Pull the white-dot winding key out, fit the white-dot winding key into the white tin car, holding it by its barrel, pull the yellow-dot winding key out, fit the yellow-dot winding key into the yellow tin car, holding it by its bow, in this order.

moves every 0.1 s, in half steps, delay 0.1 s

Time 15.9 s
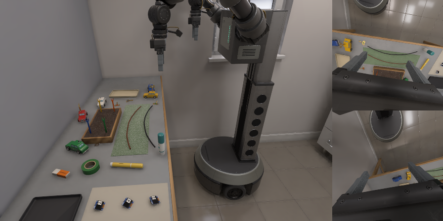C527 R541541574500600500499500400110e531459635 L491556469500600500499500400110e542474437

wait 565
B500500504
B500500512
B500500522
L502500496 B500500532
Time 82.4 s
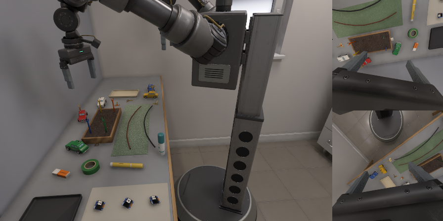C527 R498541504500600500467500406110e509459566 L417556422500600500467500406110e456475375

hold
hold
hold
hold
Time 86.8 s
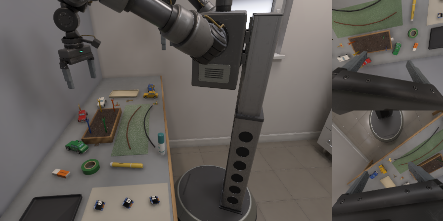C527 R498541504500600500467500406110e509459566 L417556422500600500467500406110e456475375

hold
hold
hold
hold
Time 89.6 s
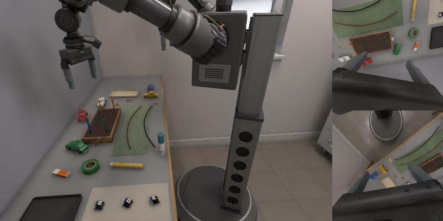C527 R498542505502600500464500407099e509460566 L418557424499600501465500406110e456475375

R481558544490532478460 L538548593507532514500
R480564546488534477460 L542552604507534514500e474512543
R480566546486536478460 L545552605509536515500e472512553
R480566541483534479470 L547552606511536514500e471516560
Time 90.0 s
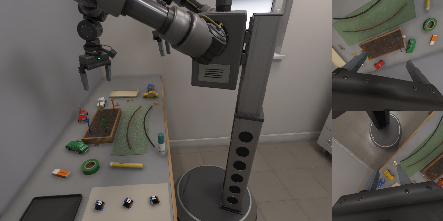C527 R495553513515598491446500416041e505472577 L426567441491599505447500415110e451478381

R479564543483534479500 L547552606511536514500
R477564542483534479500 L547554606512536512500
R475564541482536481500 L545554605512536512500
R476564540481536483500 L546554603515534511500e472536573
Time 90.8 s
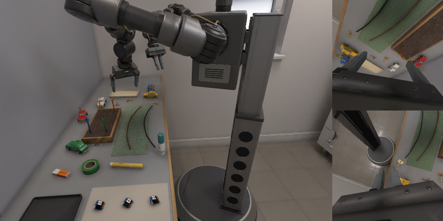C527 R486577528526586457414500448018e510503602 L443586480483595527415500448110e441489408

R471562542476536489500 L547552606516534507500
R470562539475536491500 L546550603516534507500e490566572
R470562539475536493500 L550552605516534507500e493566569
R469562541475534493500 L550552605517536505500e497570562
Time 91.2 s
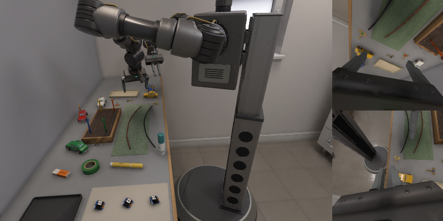C527 R480589536520576438405500469018e518517611 L452596500487591540405500468110e438501422

R469560541474534495500 L551552603518536504500e501574562
R469560541473534497500 L547550602518536504500
R469558541475536498500 L548550600516534503500
R476548535478530499500 L538542582514528502500
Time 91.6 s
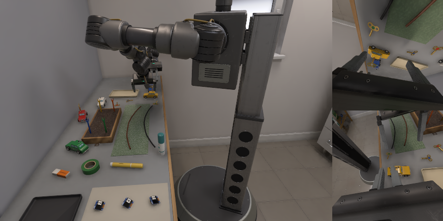C527 R475600544508563423400500490018e526530616 L462606520496585552400500491110e439514435

R482536527485522500500 L530530561511520500500
R489520515491512500500 L514516532506512501500
hold
hold
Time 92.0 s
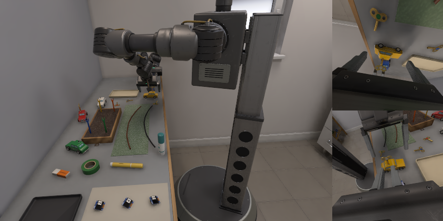C527 R471607549498556417400500503018e532538618 L467611530502582557400500503110e440524441

hold
hold
hold
L500500500
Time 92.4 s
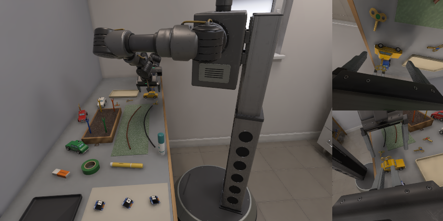C527 R471606548497556417400500503018e532538618 L467611530502582557400500504110e440524441

hold
hold
hold
hold
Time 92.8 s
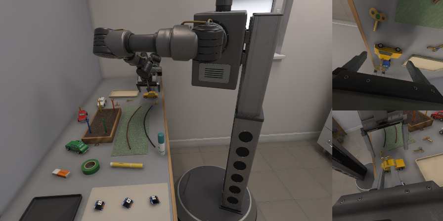C527 R471606548497556417400500503018e532538618 L467611530502582557400500503110e440524441

R499508487 L500516509e502508510
R499516473 L498532519503500499500e506522516
R499522462 L499544526e510536522
R498522464 L499542528
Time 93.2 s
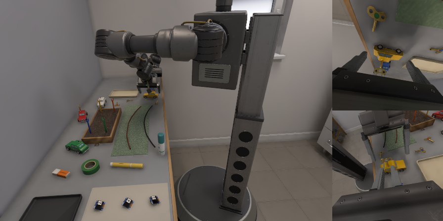C527 R471608545497556417400500503018e531540617 L467615532502582558400500504110e441526443

R499520467 L501538527
R500518471499502502500 L501532522
R500512480 L502522514
R500506489 L499510508
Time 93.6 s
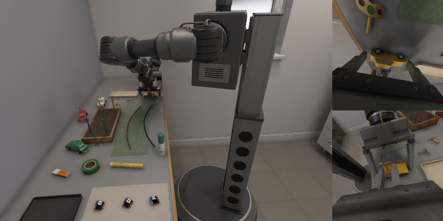C527 R471612539497556417400500504018e529543615 L467622537502582558400500504110e443532447

L501504503
hold
R500500500
R500500500500500500482
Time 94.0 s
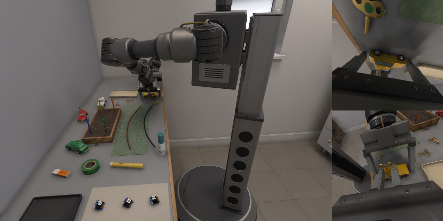C527 R471612538496556417400500504018e529544615 L467623538502582558400500503110e444534448

hold
hold
hold
hold
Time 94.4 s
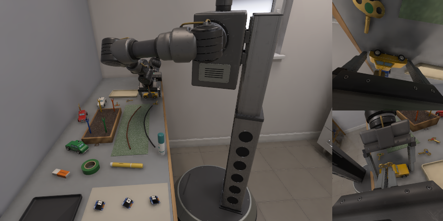C527 R471612538496556417400500504005e529544615 L467623538502582558400500503110e444534448

hold
L500500500500500500482
hold
hold
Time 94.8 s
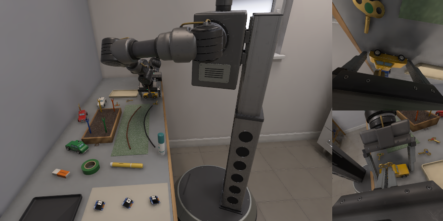C527 R471612538496556417400500504005e529544615 L467623538502582558400500503110e444534448

hold
hold
hold
hold
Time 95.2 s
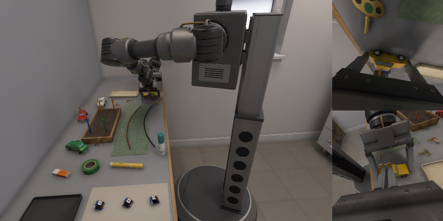C527 R471612538497556417400500504005e529544615 L467623538502582558400500503099e444534448

L500500500500500500504
R500500500
hold
hold
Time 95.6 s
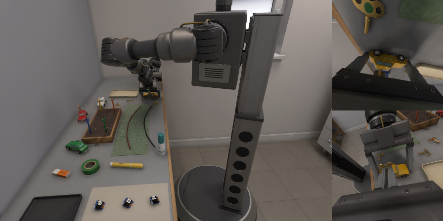C527 R471612538497556417400500504005e529544615 L467623538502582558400500503099e444534448

hold
hold
hold
hold
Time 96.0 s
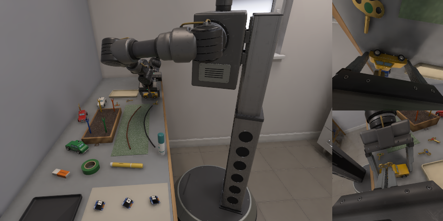C527 R471612538497556417400500504005e529544615 L467623538502582558400500503099e444534448

R500494500
R500488500
R500482500
R500478500
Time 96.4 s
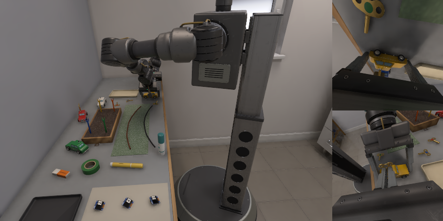C527 R471611539496556417400500504005e529544615 L467623538502582558400500503099e444534448

R500480500
R500484500 L500500500500500500511
hold
R501494498
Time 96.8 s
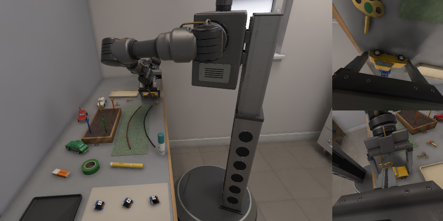C527 R471608539496556417400500504005e530542616 L467623538502582558400500503109e444534448

hold
hold
hold
hold
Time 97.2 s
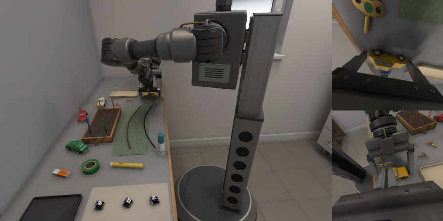C527 R471607538496556417400500504005e530542616 L467623538502582558400500503110e444534448

hold
hold
hold
L501498498
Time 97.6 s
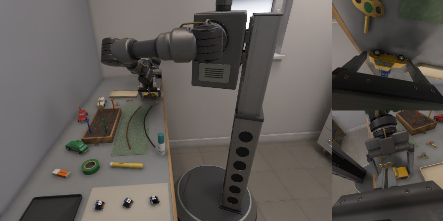C527 R471607538496556417400500504005e530542616 L467623538502582558400500503110e444534448

hold
hold
L500500500
hold
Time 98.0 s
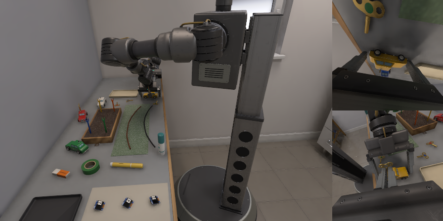C527 R471607538496556417400500504005e530542616 L467623538502582558400500503110e444534448

hold
L501482487
L501462474
L498444464e484450471
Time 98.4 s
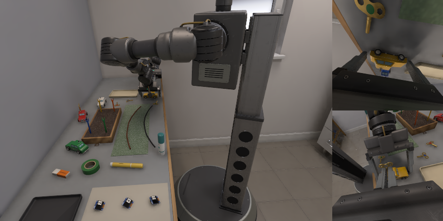C527 R471608539497556417400500504005e530542616 L467621537502582558400500503110e443533447

L496436463
L499422467
L500406471
L501394474e495412472
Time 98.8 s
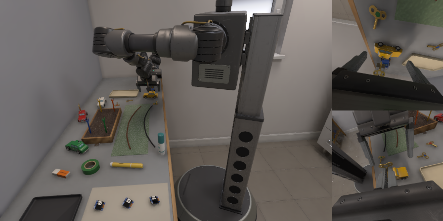C527 R471607538497556417400500504005e530542616 L467608530502581558400500503110e440523441

R502500501 L501394474e500406471
L499410478
R498498499 L500436485498506504500
R479488493500510500500 L499464493499538526500
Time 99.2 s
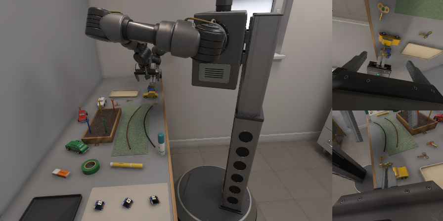C527 R471607539496556417400500504005e530542616 L467590525502582558400500503110e440507436

R458476486500520500500 L499486497502574551500e509466504
R438472477500532500500 L501500498502598569500
R425474471500538500500 L501500498503604573500
R418484468500542500500e484516486 L501500498502604575500
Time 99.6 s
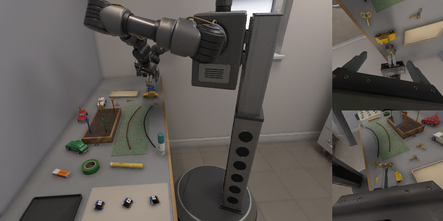C527 R463604536485556418402500518005e530542616 L467587525502582558417469547110e441500435

R413492470500542500500e478518481 L500500500503604573500
R413498470500544500500e473522477 L500500500500606574500
R414500473499544502500e471522476 L496500498500600570460
R415500474499544502500e468524473 L478500481497574551460
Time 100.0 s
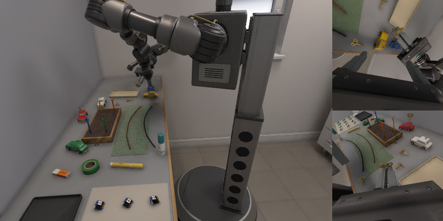C527 R447602530464556425410501543005e526546612 L467587525502582557486444582110e443496437

R415500474499544502500e464526467 L456502461493548530460
R414498471502544501500e461528461 L429502438488532521460
R414500471502544501500e456522456 L415502425487532520471
R416500472502544501500e451522452 L406502417485534524500e487494426
